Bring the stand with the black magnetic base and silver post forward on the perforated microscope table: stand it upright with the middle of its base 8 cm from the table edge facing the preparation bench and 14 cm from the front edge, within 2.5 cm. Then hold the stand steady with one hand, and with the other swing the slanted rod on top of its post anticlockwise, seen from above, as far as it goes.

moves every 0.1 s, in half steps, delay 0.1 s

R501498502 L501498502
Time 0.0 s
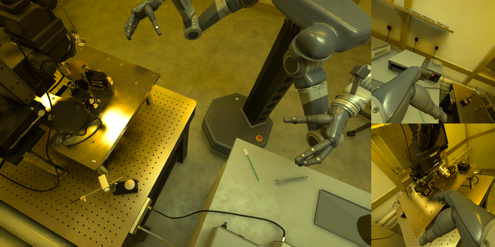C562 R463641420511551415401504490096t515488623i521606624m504606625r487607622l472604602e512685485 L575629307415552495497504600096t515512623i521394624m504394625r487393622l472396602e633680331

hold
L500494503497500500500
R502500503 L498490504494502502500e487500495
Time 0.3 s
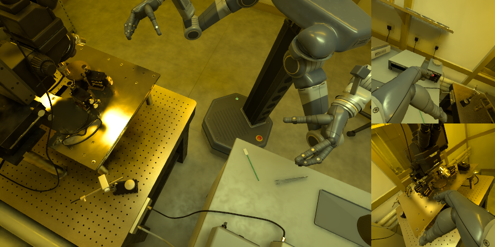C562 R463641420511551415401504490096t515488623i521606624m504606625r487607622l472604602e512685485 L575628307415552495497504600096t515512623i521394624m504394625r487393622l472396602e633679331

L495484503490504502500e477504492
L492480503487504502500e472502488
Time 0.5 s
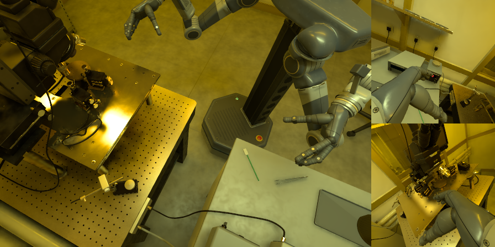C562 R463641420511551415401504490096t515488623i521606624m504606625r487607622l472604602e512685486 L574627307414551494498507600096t515512623i521394624m504394625r487393622l472396602e631680330

L491474504483504504500e465500485
L491468504480506507500e457502484
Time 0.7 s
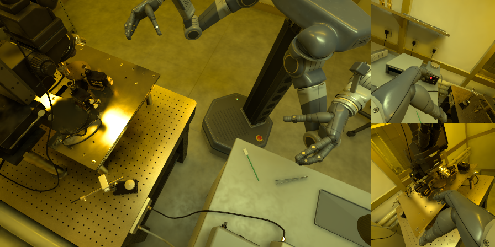C562 R463641420511551415401504490096t515488623i521606624m504606625r487607622l472604602e512685486 L573625308414550493499513599096t515512623i521394624m504394625r487393622l472396602e627680329

L489466505477506506500e450500484
L489464505476506507500e441500485
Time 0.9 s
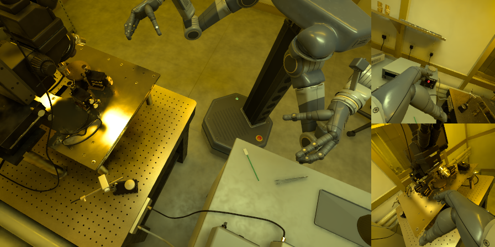C562 R463641420511551415401504490096t515488623i521606624m504606625r487607622l472604602e512685486 L572621308412547491501521598096t515512623i521394624m504394625r487393622l472396602e622680327

L489462505474504508500e433500488
L491462504475504510500e427500490
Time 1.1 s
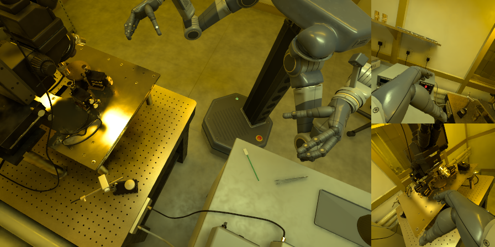C562 R463641420511551415401504490096t515488623i521606624m504606625r487607622l472604602e512685486 L571617308411544489502530595096t515512623i521394624m504394625r487393622l472396602e615680325

L491462504475504513500e421500495
L492466503475502513500e415500501
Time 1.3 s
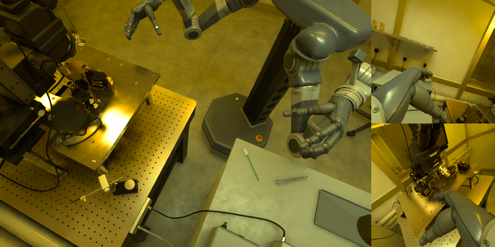C562 R463641420511551415401504490096t515488623i521606624m504606625r487607622l472604602e512685486 L569613308409539486503539592096t515512623i521394624m504394625r487393622l472396602e606679324

L496470501478500513500e411498506
L497476500480498514500e407498514
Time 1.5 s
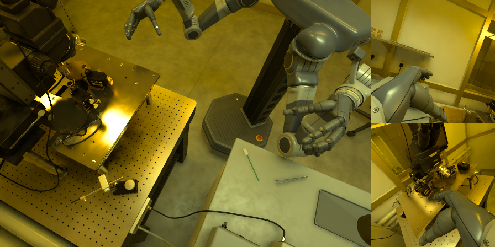C562 R463641420511552415401504490096t515488623i521606624m504606625r487607622l472604602e512685486 L568609308407533483501547588096t515512623i521394624m504394625r487393622l472396602e597679325

L497484495484496512500e406498522
L496494491486496512500e405498532
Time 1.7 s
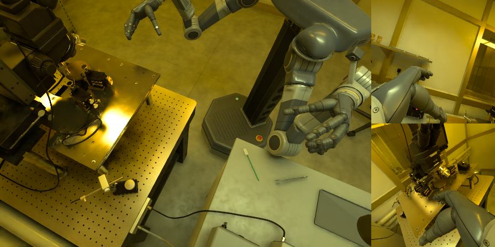C562 R463641420511552415401504490096t515488623i521606624m504606625r487607622l472604602e512685486 L568606307406527480497553585096t515512623i521394624m504394625r487393622l472396602e587679327

L496504488491496511500e406498540
L502500499500500500500
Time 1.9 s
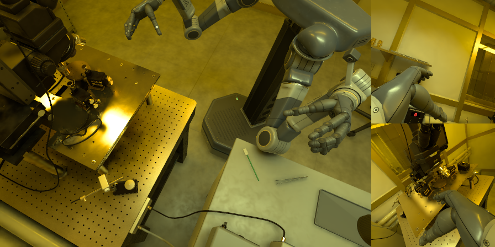C562 R463641421511551415401504490096t515488623i521606624m504606625r487607622l472604602e512685486 L568606307405525479496555583096t515512623i521394624m504394625r487393622l472396602e585679328

L502498499
hold
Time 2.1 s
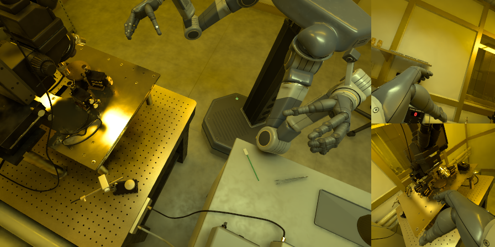C562 R463641421511551415401505490096t515488623i521606624m504606625r487607622l472604602e512685486 L568606307405525479496555583096t515512623i521394624m504394625r487393622l472396602e585679328

hold
hold
L482480495504500495500e511484485
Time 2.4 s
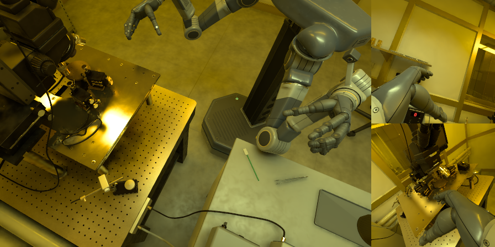C562 R463641421511551415401505490096t515488623i521606624m504606625r487607622l472604602e512685486 L568606307405525479496555583096t515512623i521394624m504394625r487393622l472396602e585679328

L461464486509502491500e528464470
L446460479514502488500e525454466
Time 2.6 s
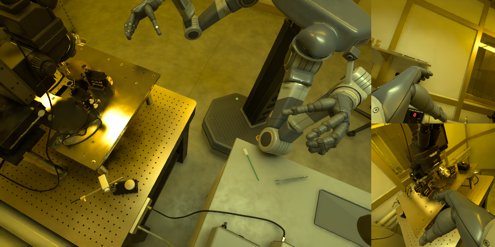C562 R463641420511551415401504490096t515488623i521606624m504606625r487607622l472604602e512685486 L563602305406529480498553585096t515512623i521394624m504394625r487393622l472396602e588675324

L436464474515502487500e501448470
L426470474515502487500
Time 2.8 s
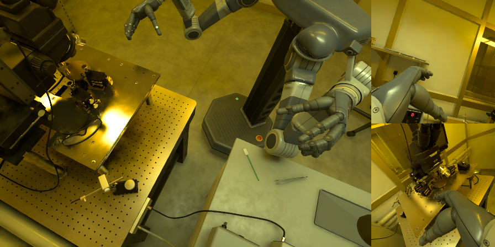C562 R463641420511551415401504490096t515488623i521606624m504606625r487607622l472604602e512685486 L556598302408535483502548588096t515512623i521394624m504394625r487393622l472396602e589669321

L423476474515502487500
L429480476514502488500
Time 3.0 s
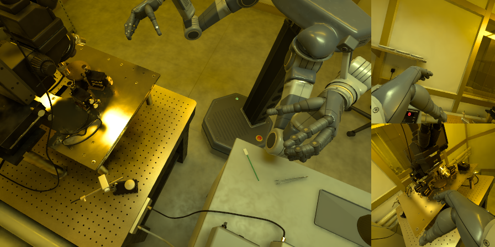C562 R463641420511551415401504490096t515488623i521606624m504606625r487607622l472604602e512685486 L547596299410541486505542591096t515512623i521394624m504394625r487393622l472396602e585663319

L445484480510502490500
L470490489
